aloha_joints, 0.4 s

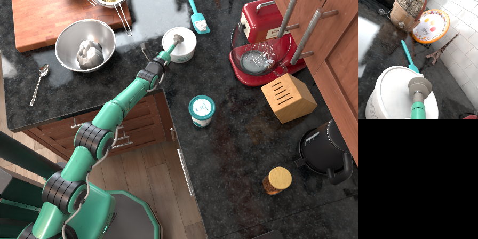R joints -94 75 -1 46 -1 -13 135, 2 864 89, -6 95 -31, 68 27 68, 40. Torso joints 724. Camera 430 207 1184, -22 30 -93, 87 49 -5
[-1.636, 1.313, -0.010, 0.800, -0.009, -0.221, 2.357, 1.00, 0.724]

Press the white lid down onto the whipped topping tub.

[-1.636, 1.318, -0.009, 0.798, -0.010, -0.221, 2.357, 1.00, 0.724]
